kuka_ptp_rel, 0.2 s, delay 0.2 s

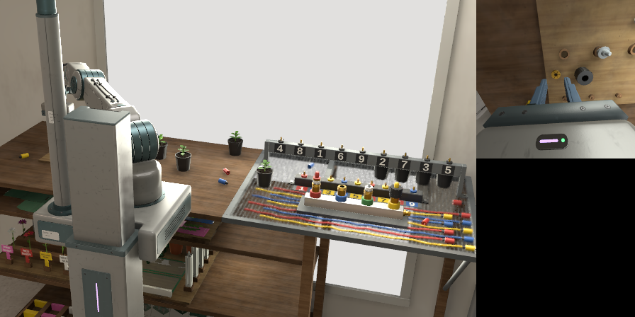R joints -45 76 9 31 -9 74 48, 557 526 71, 0 -1 -100, 2 -100 1, 34. Torso joints 597. Base. Camera -1425 -669 962, 89 22 -40, 26 -97 3

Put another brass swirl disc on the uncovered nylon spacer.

PTP_REL {A1 -0.01, A2 1.31, A3 -0.14, A4 0.81, A5 -0.01, A6 -2.13, A7 0.11}
